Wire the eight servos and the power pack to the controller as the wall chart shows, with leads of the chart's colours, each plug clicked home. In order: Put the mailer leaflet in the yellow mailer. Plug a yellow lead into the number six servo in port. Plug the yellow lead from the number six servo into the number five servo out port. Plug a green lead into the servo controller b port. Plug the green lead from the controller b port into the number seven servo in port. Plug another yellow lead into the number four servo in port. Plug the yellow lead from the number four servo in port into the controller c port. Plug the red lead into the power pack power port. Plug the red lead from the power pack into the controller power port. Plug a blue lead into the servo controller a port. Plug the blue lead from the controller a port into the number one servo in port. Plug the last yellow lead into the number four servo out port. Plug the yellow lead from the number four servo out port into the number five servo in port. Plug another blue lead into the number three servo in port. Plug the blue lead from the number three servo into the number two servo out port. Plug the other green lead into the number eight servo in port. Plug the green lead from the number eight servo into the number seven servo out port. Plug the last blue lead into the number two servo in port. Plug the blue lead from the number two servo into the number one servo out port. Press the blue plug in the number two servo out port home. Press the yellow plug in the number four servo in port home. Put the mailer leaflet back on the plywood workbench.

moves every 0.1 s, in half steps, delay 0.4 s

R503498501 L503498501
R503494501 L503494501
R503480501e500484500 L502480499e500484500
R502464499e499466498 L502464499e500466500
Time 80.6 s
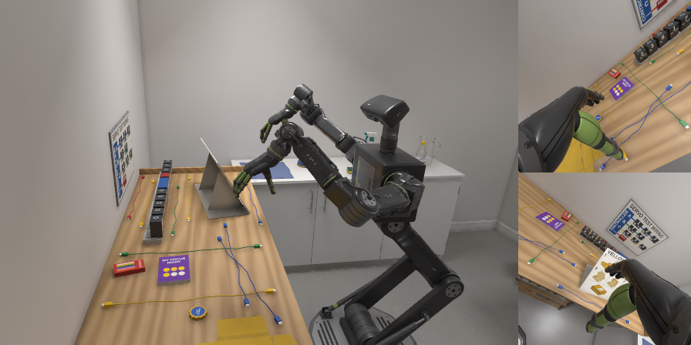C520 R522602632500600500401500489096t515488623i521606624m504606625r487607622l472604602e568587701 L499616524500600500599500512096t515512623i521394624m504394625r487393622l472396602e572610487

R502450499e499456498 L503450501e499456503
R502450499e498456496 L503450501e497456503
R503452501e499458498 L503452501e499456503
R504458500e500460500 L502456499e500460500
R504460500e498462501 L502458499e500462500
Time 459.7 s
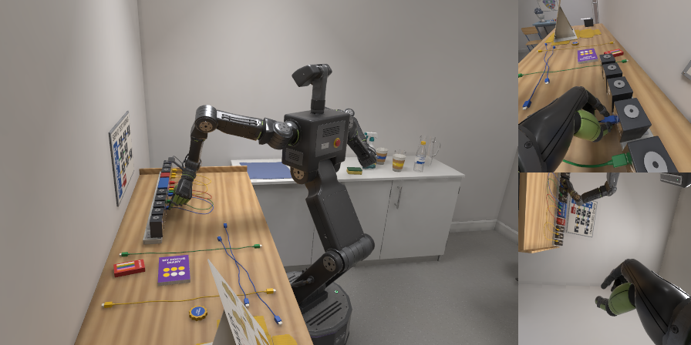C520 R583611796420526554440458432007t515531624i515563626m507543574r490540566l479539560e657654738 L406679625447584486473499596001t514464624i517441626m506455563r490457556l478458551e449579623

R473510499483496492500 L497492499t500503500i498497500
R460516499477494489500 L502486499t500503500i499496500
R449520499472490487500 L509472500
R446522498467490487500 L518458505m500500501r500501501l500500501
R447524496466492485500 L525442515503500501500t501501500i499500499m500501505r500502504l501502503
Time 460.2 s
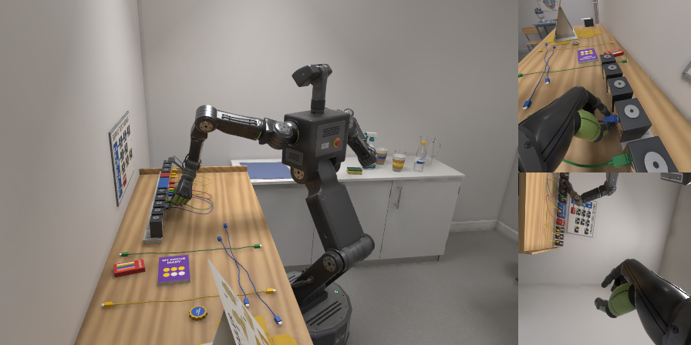C520 R582611796420528553440457432013t515527624i515567626m507544574r490540566l479539560e657653739 L406679625447584486473499596002t514465624i518440626m506455563r490457556l478458551e449579623

R450524492466492485500e510454540 L530434526504502500500i498500499m500501506r500501503l501503504
R453520489468492484500 L536434545509502500500m500500506r500502506l500501503
R454520486467494482500 L538440564513504499500i499500500m500499504l500500502
R456520485467496482500 L539448579515506500500m500499503r500500504l500500502
R458520482467496482500 L540452585517506499500r500500502
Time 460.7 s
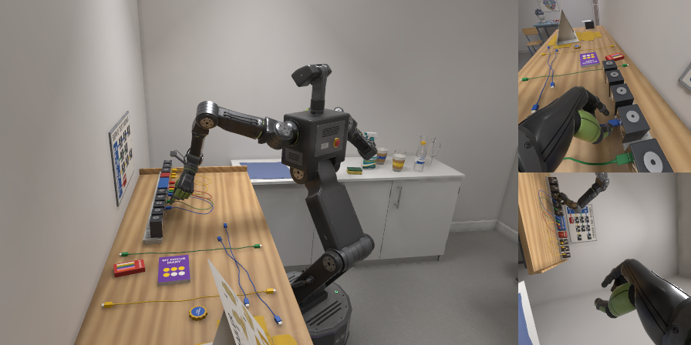C520 R566619795421552533439446441013t515527624i515567626m507544574r490540566l479539560e660642750 L410669628447584488474498596006t514468624i517437626m506456566r490458558l478459553e453571618

R464520479467496482500 L541450583519508498500m500500502r500500502l500500502
R467520476467498482500 L541442578520510500500r500500502
R469518475467498482500 L544434570521514502500m500500502r500500502l501500502
R471518471467500482500 L543426564522516501500t500501501
R473518471468500479500e480486524 L543420555521518502500m500501501
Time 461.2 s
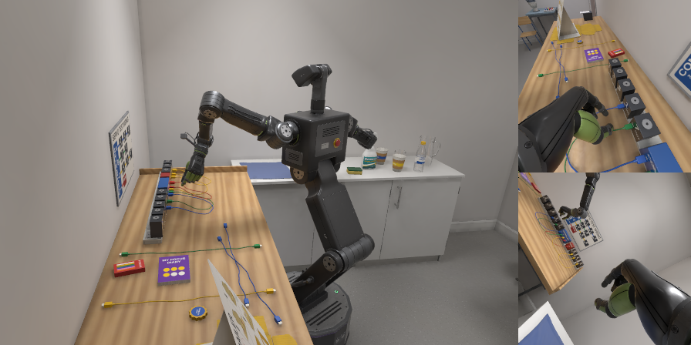C520 R554625790430571509433441455013t515527624i515567626m507544574r490540566l479539560e659630761 L420654647447585501478485596007t515468624i516437626m507455571r490459564l478460556e457562619

R472520469468500479500e476492524 L542416549520520504500l500500501
R470520470470502479500e470506521 L542412542517522508500m500501501
R470520470470502479500e466514518 L539410537514524511500
R472518469470502479500e466510518 L535416528511522515500
R471518467470502479500 L531426519510518513500
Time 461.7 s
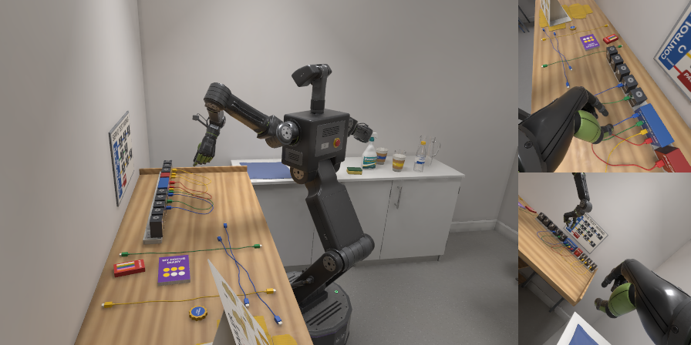C520 R546631783443581487424442470013t515527624i515567626m507544574r490540566l479539560e655626766 L430637664448583522490469595008t514469624i516437626m507456573r490460566l479460559e462555615

R471518465472502478500 L521446512508514507500
R471518465473504475500 L512468508504510505500
R471518465475504474500 L505486502
R471518465475504474500
R471518465474504472500
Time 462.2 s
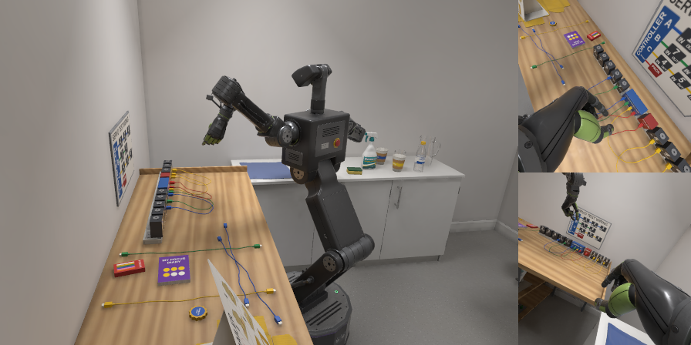C520 R538638773461583461413453488013t515527624i515567626m507544574r490540566l479539560e644629772 L441613675446572543514457589008t514469625i516437626m507457574r490460566l478460559e472548607

R471518465476504472500
R473514466479506474500
R479512470482506480500
R485508478487504486500
R491504486491502491500
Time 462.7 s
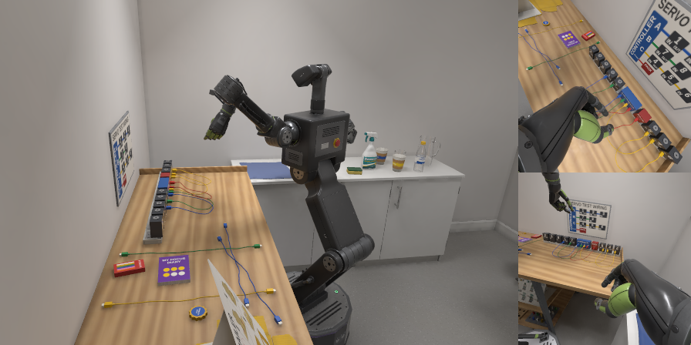C520 R531642764478579443404472498013t515527624i515567626m507544574r490540566l479539560e635632776 L442610676447571546517456588008t514469625i516437626m507457574r490460566l478460559e473547606

hold
hold
hold
R502498499500500500500
hold
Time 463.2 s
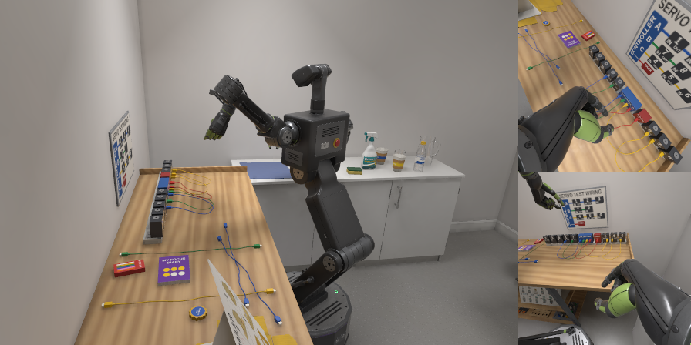C520 R526645757489572431401489505013t515527624i515567626m507544574r490540566l479539560e627634777 L442611676447571545517456588008t514469625i516437626m507457574r490460566l478460559e473547606

L503496497
hold
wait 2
Re502492504
Re507474510
Re511460515 L502498499
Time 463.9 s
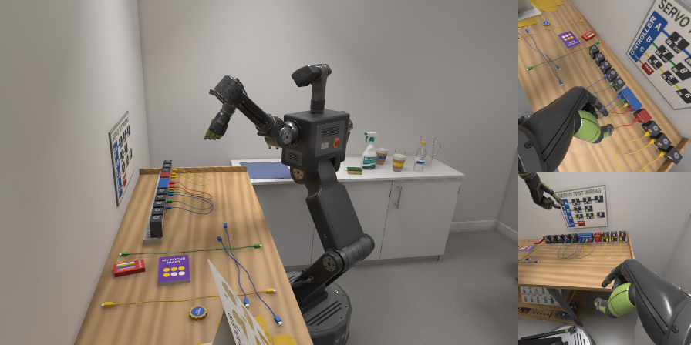C520 R526645757489572431401490505013t515527624i515567626m507544574r490540566l479539560e627634777 L442610675447571546517456588008t514469625i516437626m507457574r490460566l478460559e473547606

Re511458515
R504498498e511454515
Re509454514
Re503458512
Re502460510
Re500462509
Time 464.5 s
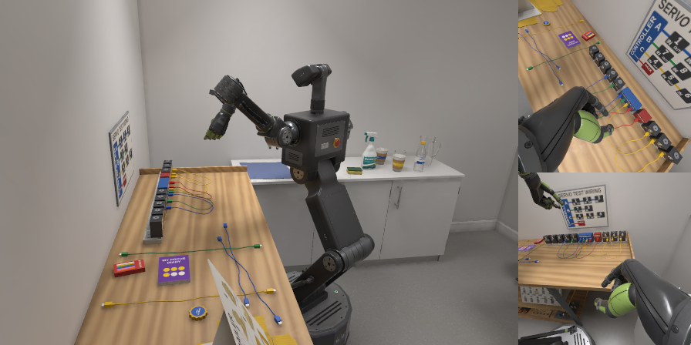C520 R525645757490572431401490505013t515527624i515567626m507544574r490540566l479539560e629624781 L442610675447571545517456588008t514469625i516437626m507457574r490460566l478460559e473548606

Re503464507
hold
hold
hold
hold
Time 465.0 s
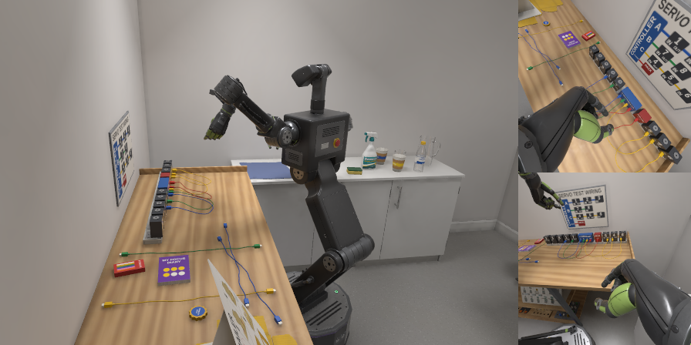C520 R526645757490572432401490504013t515527624i515567626m507544574r490540566l479539560e630615783 L442610675447571546517456588008t514469625i516437626m507457574r490460566l478460559e473547606

B496503505
B486511518
R502498495500500500500 B474520534
R501494484 L501498482503500501500 B463527548
B457531555
B457532556
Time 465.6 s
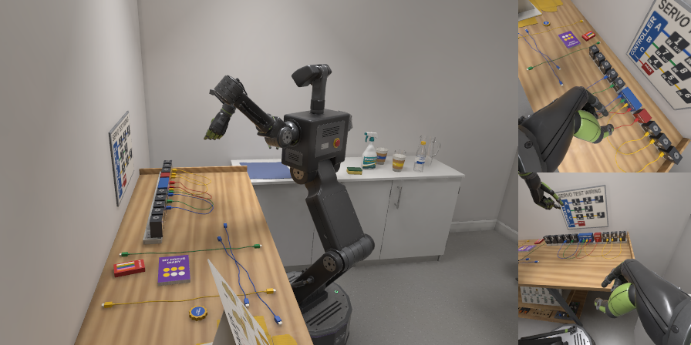C520 R525646757490572431401490504013t515527624i515567626m507544574r490540566l479539560e630613783 L442610675447572545517457589008t514469625i516437626m507457574r490460566l478460559e473548605

B462528549
B472521537
B485511520
B493506511
B491512519
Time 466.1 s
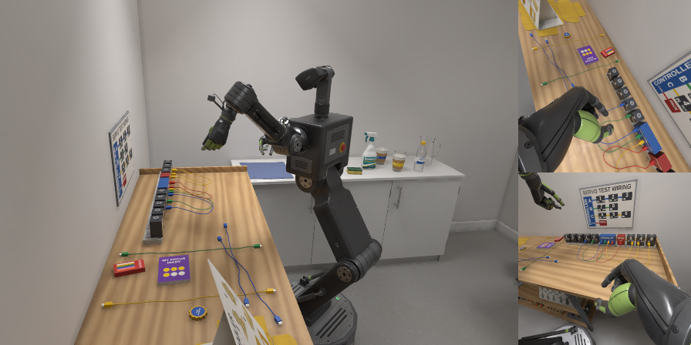C520 R512645718503573431402490485013t515527624i515567626m507544574r490540566l479539560e608613764 L446610622439571535500455589008t514469625i516437626m507457574r490460566l478460559e491548557

B481525537
B471535553
R504488470 B466541560
B466541560
B471535551
